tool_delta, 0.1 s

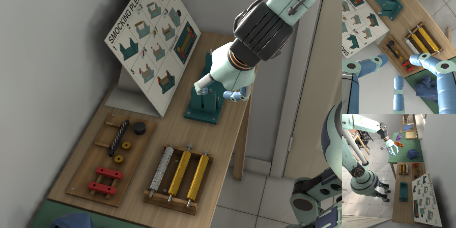R 70 712 739, -25 87 41, -13 39 -91, 43, tips 0 -29 147, 25 14 146, -25 14 146. Base. Camera 1051, -3 73 68, 100 4 0

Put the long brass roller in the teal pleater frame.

R493501505496506527501t500500500i501500500m499500500 B500500500
